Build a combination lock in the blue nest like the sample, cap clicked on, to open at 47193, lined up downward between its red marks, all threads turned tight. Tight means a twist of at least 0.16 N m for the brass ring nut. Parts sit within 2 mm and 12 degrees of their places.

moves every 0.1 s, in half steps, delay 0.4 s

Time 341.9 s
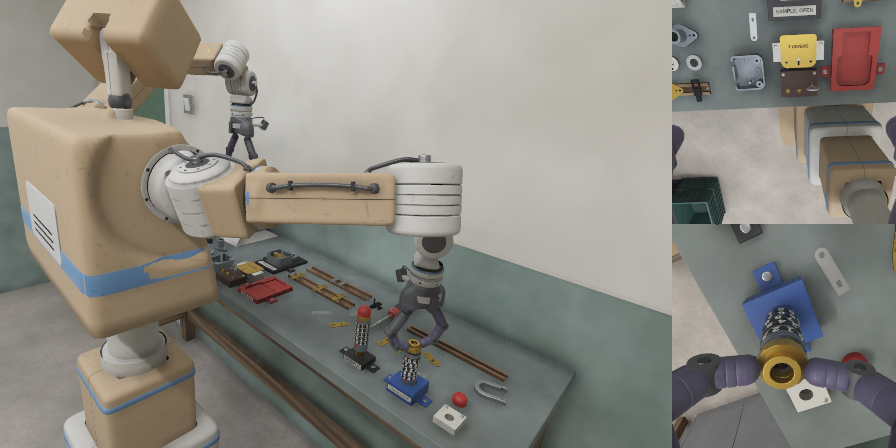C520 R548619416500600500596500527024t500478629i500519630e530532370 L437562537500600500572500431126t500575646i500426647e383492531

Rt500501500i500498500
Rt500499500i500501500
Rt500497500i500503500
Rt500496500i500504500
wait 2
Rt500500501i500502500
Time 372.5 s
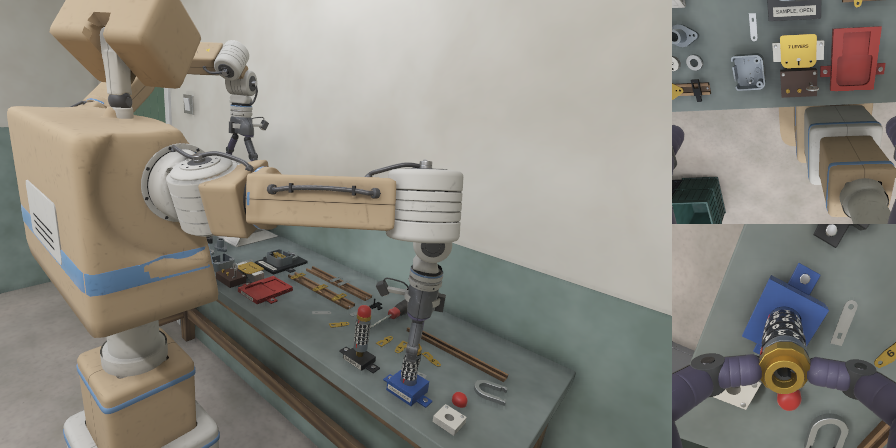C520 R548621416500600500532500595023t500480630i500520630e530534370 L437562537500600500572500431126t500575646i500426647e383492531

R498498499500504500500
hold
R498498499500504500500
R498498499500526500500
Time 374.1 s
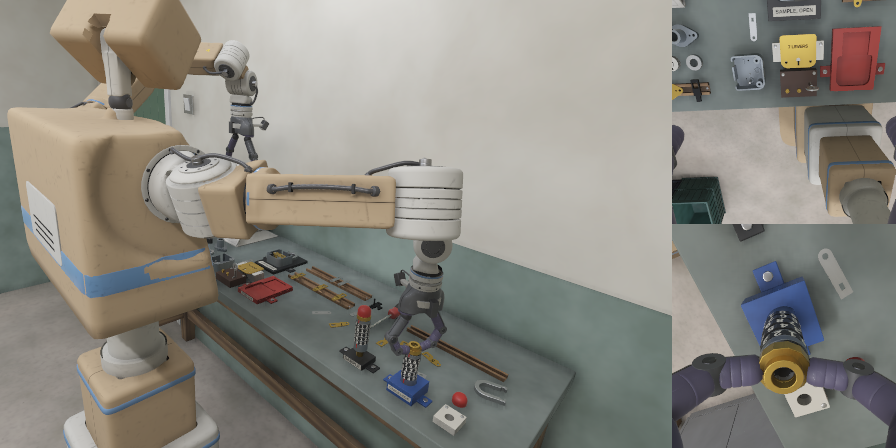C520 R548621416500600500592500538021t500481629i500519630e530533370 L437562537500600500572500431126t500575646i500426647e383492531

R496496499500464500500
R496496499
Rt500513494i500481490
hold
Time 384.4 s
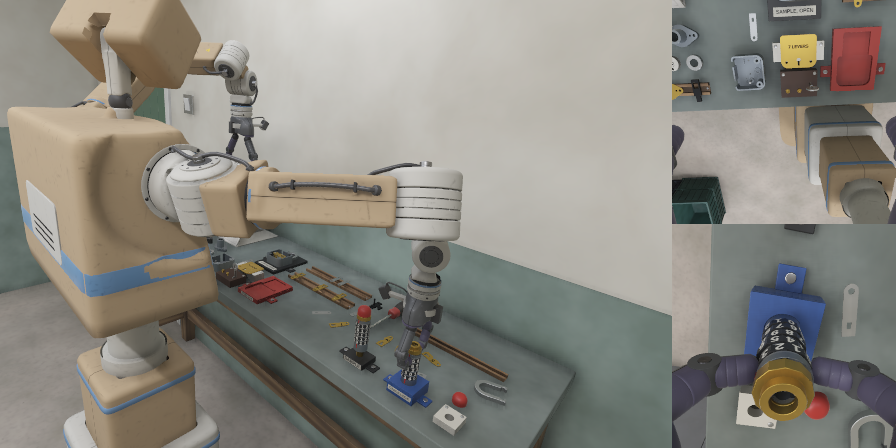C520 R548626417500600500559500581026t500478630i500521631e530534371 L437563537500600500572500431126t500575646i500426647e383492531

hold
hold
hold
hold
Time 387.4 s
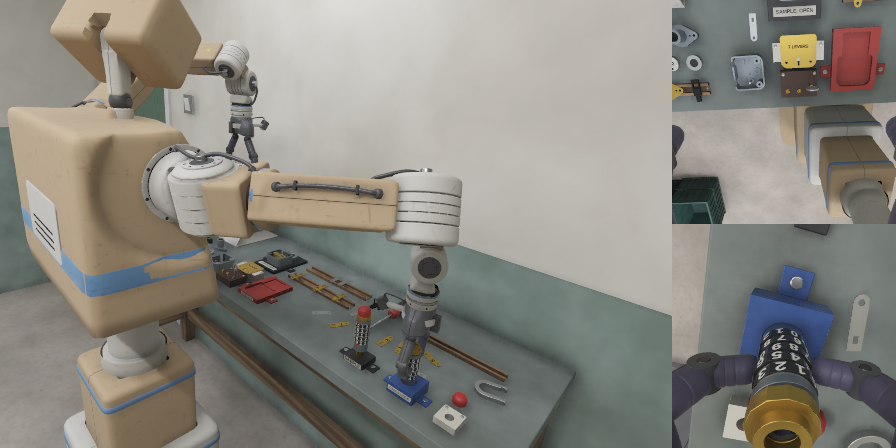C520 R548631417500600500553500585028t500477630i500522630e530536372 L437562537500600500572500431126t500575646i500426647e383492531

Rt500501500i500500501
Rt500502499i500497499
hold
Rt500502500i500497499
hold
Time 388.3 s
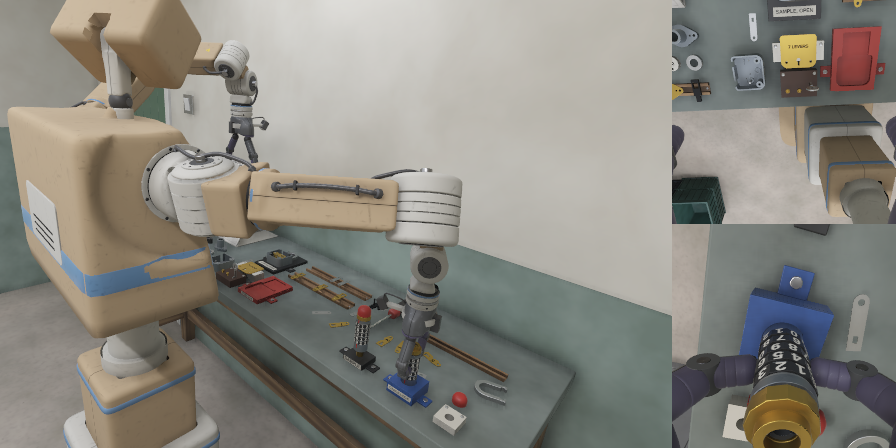C520 R548631417500600500553500585026t500478629i500520630e530536372 L437563537500600500572500431126t500575646i500426647e383492531

R498498499500526500500t500500499i500499500
R496496499500530500500
R496496499500530500500t500501500
R498498499500520500500
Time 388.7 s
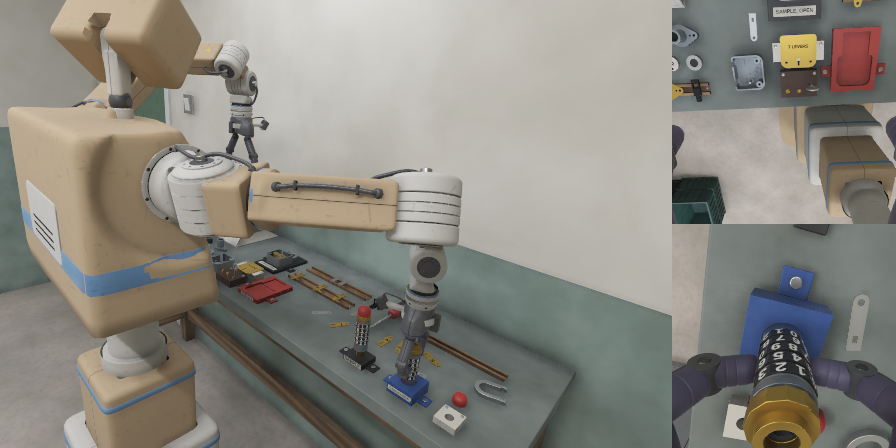C520 R548631417500600500553500585026t500478630i500520631e530536372 L437562537500600500572500431126t500575646i500426647e383492531

hold
hold
Rt500501500i500499500
Rt500501500i500499500
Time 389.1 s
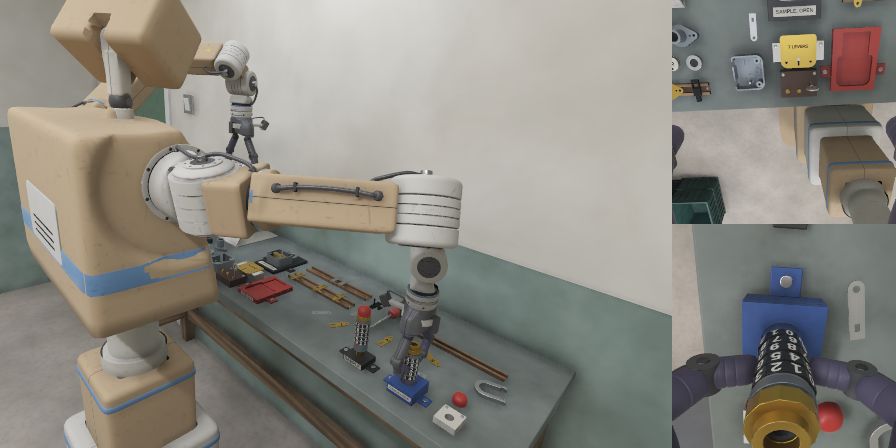C520 R548631417500600500569500572026t500478630i500521631e530537372 L437563537500600500572500431126t500575646i500426647e383492531

Rt500499500i500501500
Rt500497500i500503500
Rt500494500i500506500
Rt500496500
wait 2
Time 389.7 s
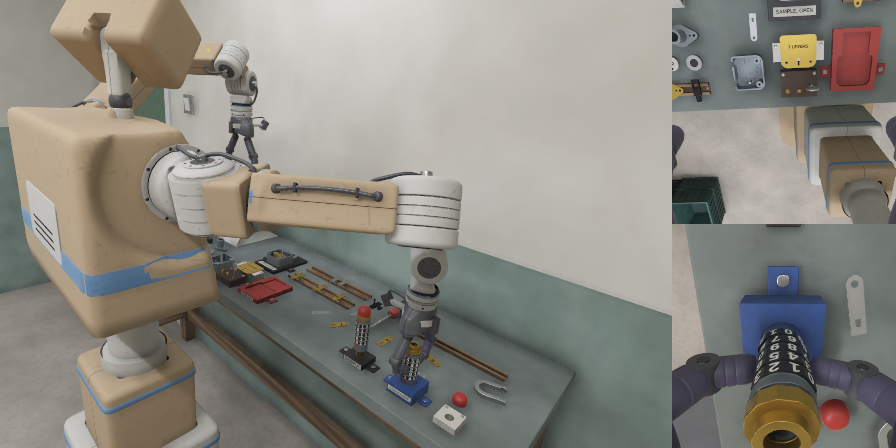C520 R548631417500600500571500570028t500477630i500522631e530537372 L437563537500600500572500431126t500575646i500426647e383492531

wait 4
R496474501t500499500i500501500
R496450501
R498426499e496466493
R501412498500492500500e494448500
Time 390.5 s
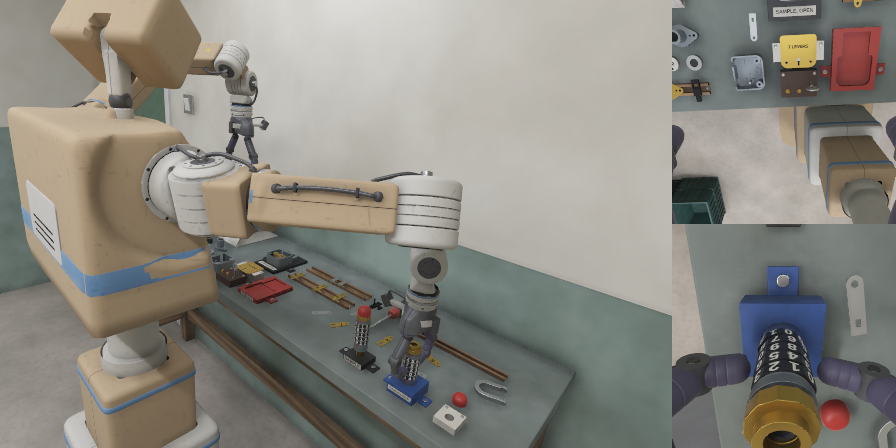C520 R548631417500600500571500570038t500472630i500527631e530537372 L437562537500600500572500431126t500575646i500426647e383492531

R519418495498468499500e494448510
R539434492498440499500
R553462488498424501500
R559484487498416501500
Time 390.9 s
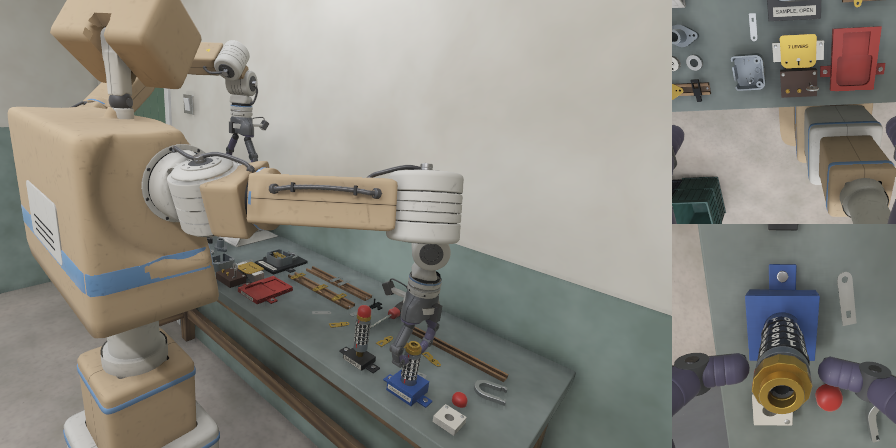C520 R548622417500600501571499570039t500472630i500528631e530533370 L437562537500600500572500431126t500575646i500426647e383492531

R559502487500412500500
R557514487499412498500
R554538486499418498500
R546562488499430498500
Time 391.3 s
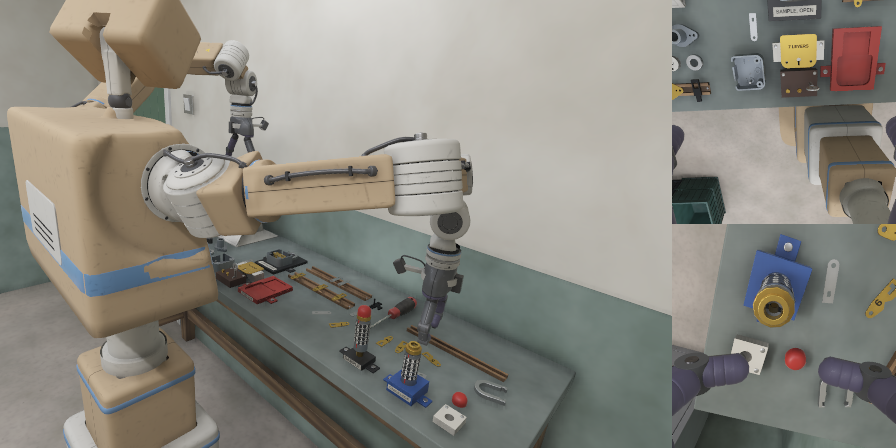C520 R556609415500600500541500591040t500472630i500528631e529525371 L437563537500600500572500431126t500575646i500426647e383492531

R529578492499456498500e511552534
R512584497499480498500e510562524
R499570498499494498500e506558515
R496548499e503540510
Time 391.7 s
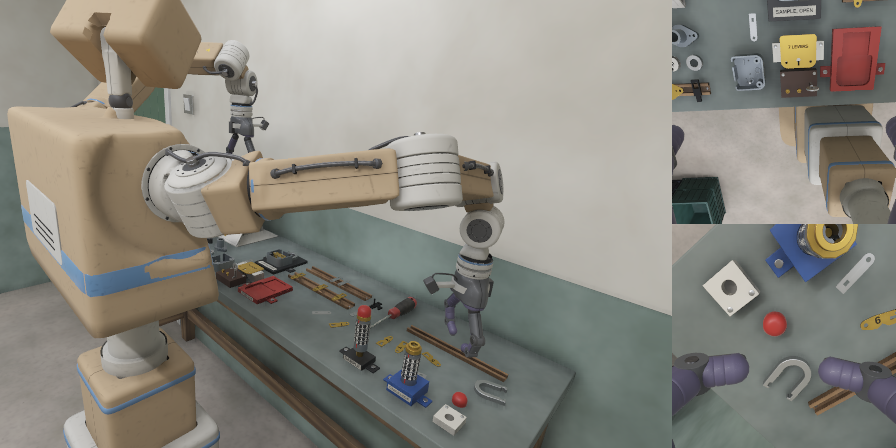C520 R568613412499600500480500598040t500472630i500528631e530526378 L437562537500600500572500431126t500575646i500426647e383492531

R496522499e502518506 Le506500500
hold
hold
hold
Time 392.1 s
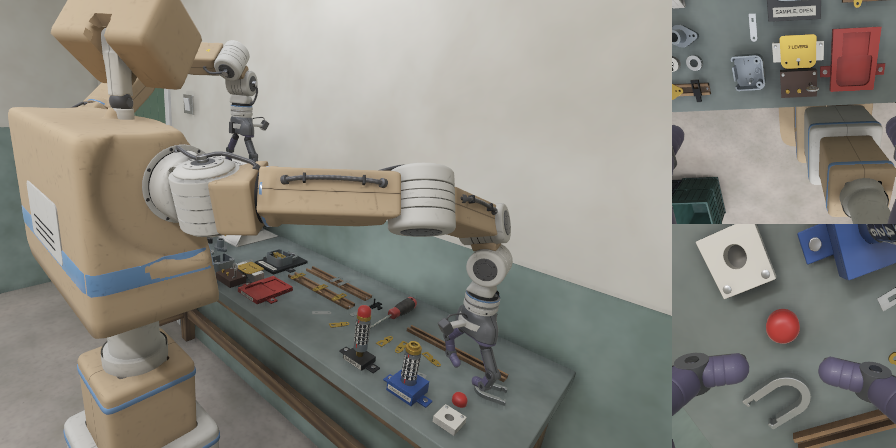C520 R573630411499600500460500592040t500472630i500528631e532538383 L437563537500600500572500431126t500575646i500426647e383492531

R496496499
hold
hold
hold
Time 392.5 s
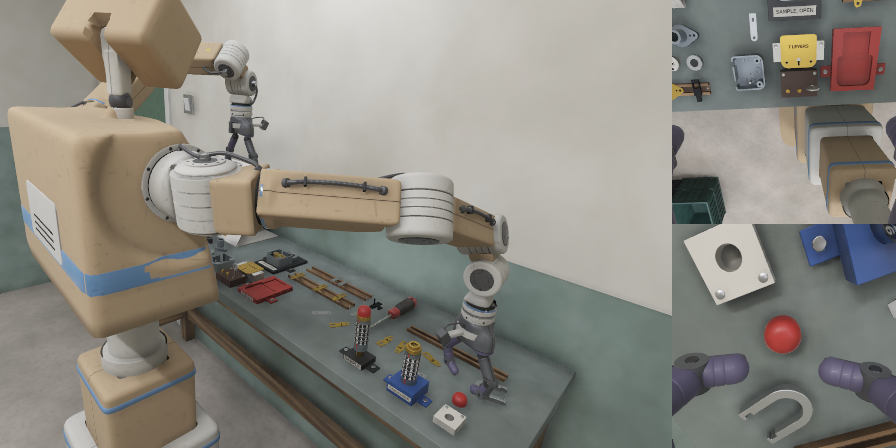C520 R573633411500600500460500592040t500472630i500528631e532540383 L437563537500600500572500430126t500575646i500426647e383492531

R496516499
R496538499
R496546499
R498538499
R496528499
R496516501
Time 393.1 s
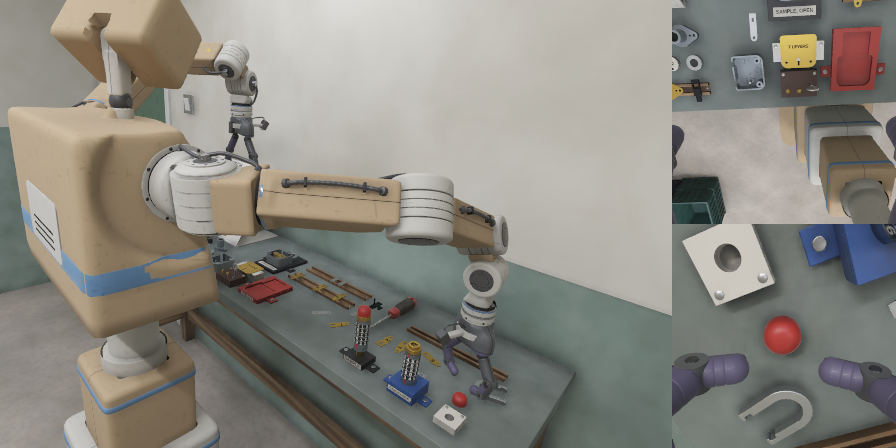C520 R573635411500600500461500592040t500472630i500528631e532540383 L437562537500600500572500431126t500575646i500426647e383492531

hold
hold
Ri500501500
hold
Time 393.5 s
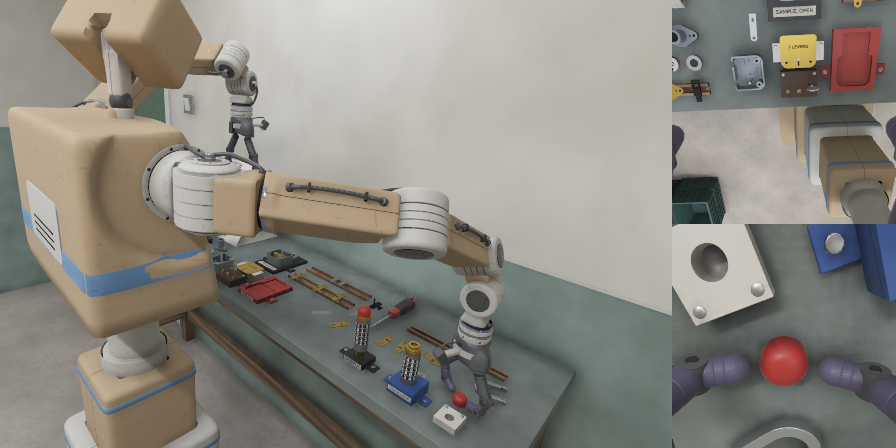C520 R573644411500600500461500592040t500472630i500528631e532546386 L437563537500600500572500431126t500575646i500426647e383492531

Rt500506500i500495500
hold
R496498499
Ri500496500
Rt500501500i500496500
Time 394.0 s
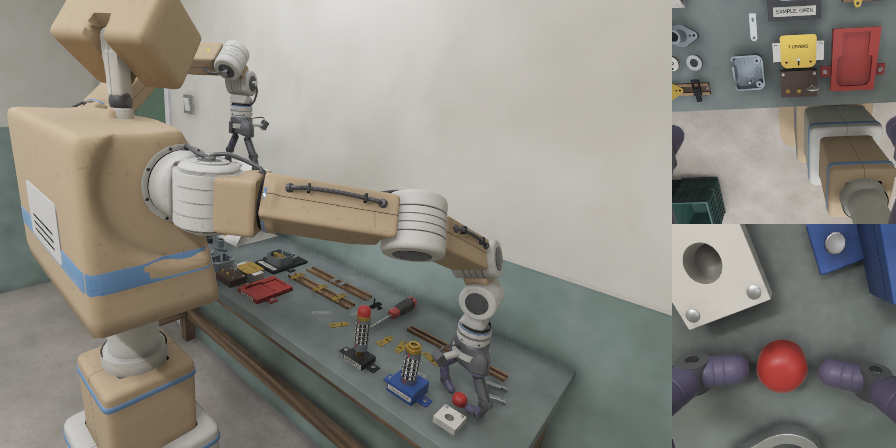C520 R573645411500600500461500592039t500472630i500528630e532547386 L437562537500600500572500431126t500575646i500426647e383492531

R496498499t500502500
Rt500503501i500500501
Rt500499500i500498500
Rt500501499i500495498
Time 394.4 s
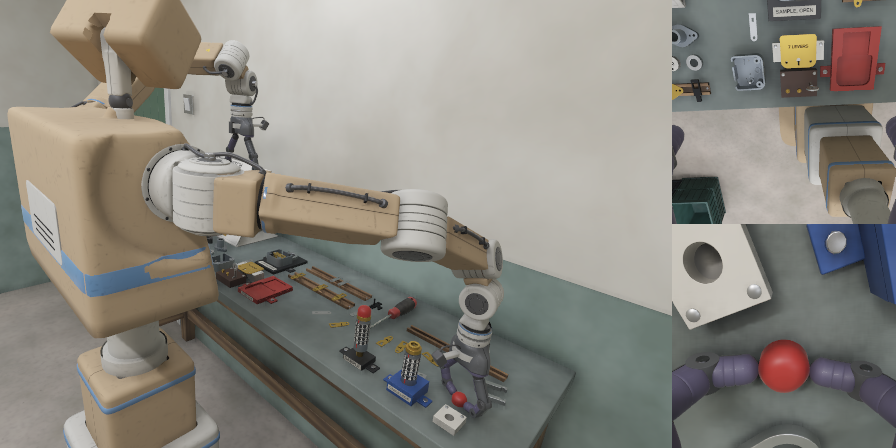C520 R573645411500600500461500592028t500477630i500522630e532547386 L437563537500600500572500431126t500575646i500426647e383492531

hold
Rt500503499i500495498
Ri500496499
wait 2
R496474499
R496450499
R496424499t500502500
R496406499i500497500
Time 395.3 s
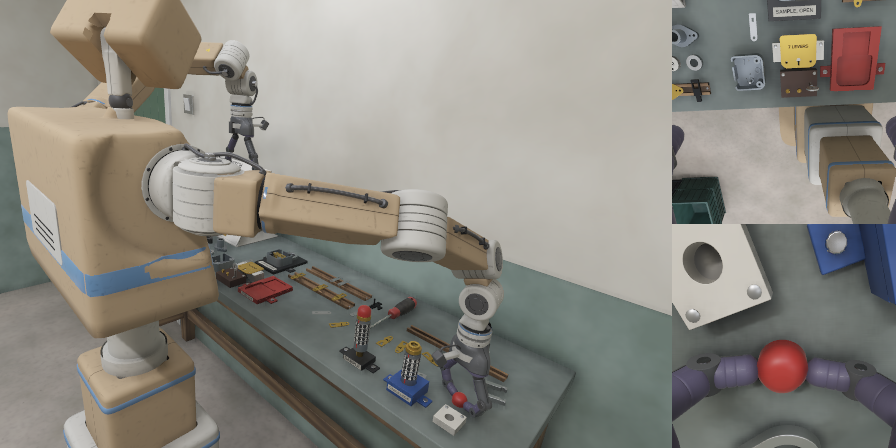C520 R573645411500600500461500592025t500478629i500520630e532547386 L437562537500600500572500431126t500575646i500426647e383492531

R492396500500498500500
R484396502500494500500i500497499
R457406509500482500500e492446477
R427424515498468501500t500503499i500495498e489452466
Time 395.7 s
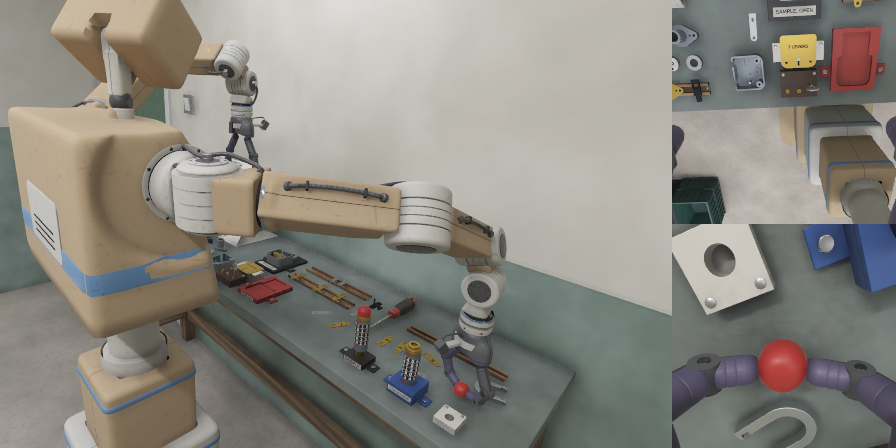C520 R573636411500600500461500592025t500478630i500520630e532542383 L437562537500600500572500431126t500575646i500426647e383492531

R408452520498460501500e489466468
R404480521499458502500t500504499i500494498e492482477
R418496517499464502500e497496488
R443500513501474502500e498498494
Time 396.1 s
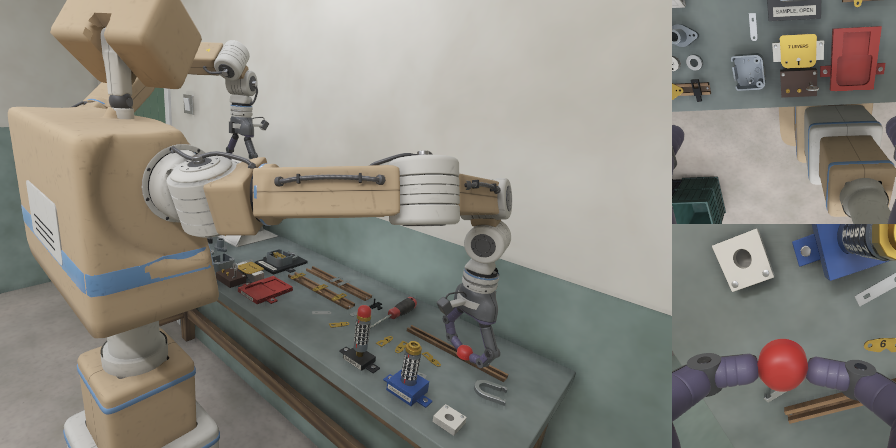C520 R569616412501600501455500589025t500478630i500520631e530530377 L437563537500600500572500431126t500575646i500426647e383492531

R467500509501486502500t500503498i500495498
Rt500502499i500496499
hold
R496496499501500502500
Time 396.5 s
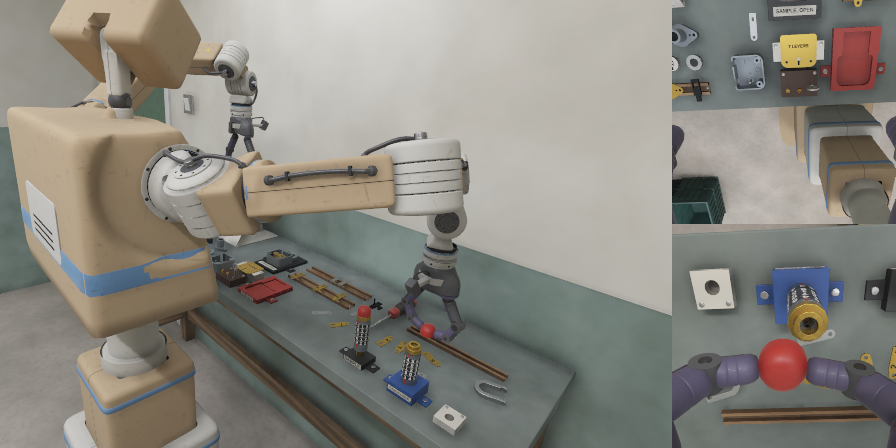C520 R551610416502600500432501573024t500479630i500519630e528526370 L437563537500600500572500431126t500575646i500426647e383492531

hold
hold
hold
R498514501495500505500
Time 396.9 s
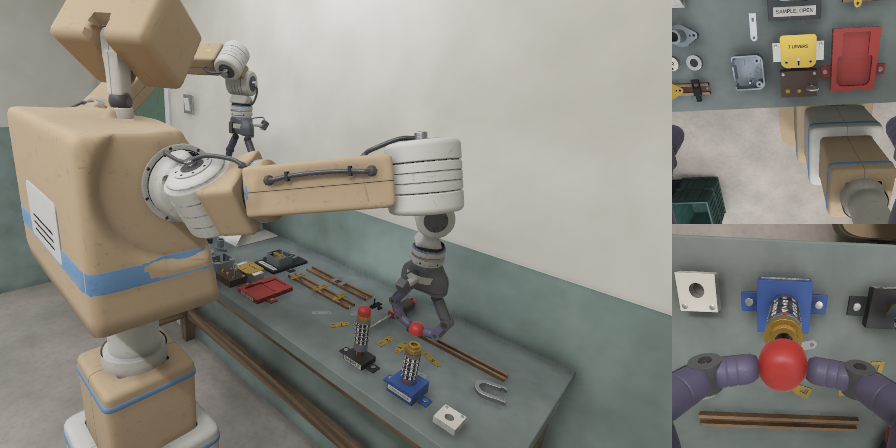C520 R548610417501600500427501569024t500478630i500520631e528525370 L437563537500600500572500431126t500575646i500426647e383492531

R499528502492500508500
R499528502492500508500
R498522501495500505500
R498512499
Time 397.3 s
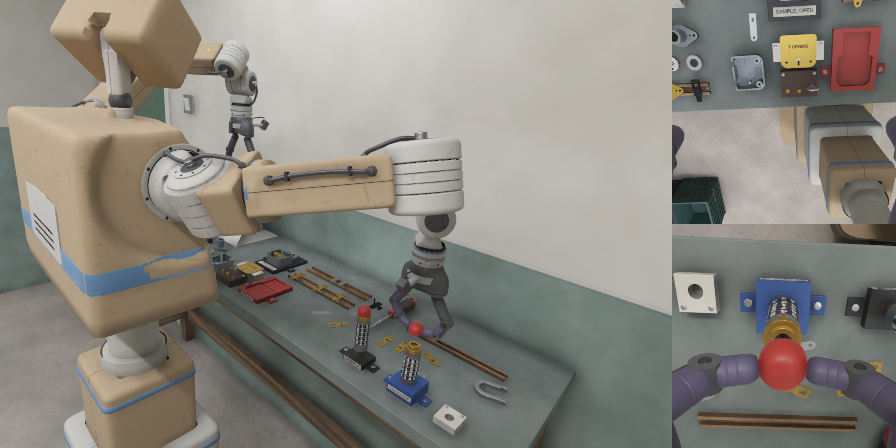C520 R548610417500600500427500569024t500478630i500520631e528525369 L437562537500600500572500431126t500575646i500426647e383492531

R496504499
hold
R498498499
R500498500
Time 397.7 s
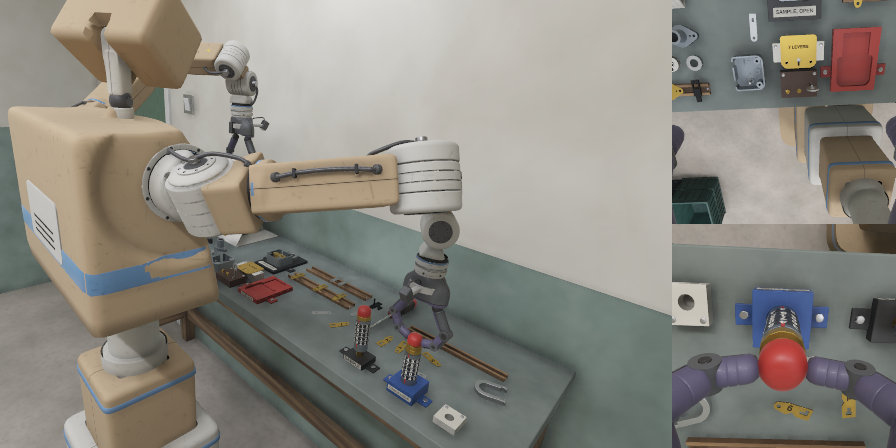C520 R548617417494600495427499569024t500478630i500520631e530527376 L437563537500600500572500431126t500575646i500426647e383492531

R499498502
R494498502
hold
R495496497
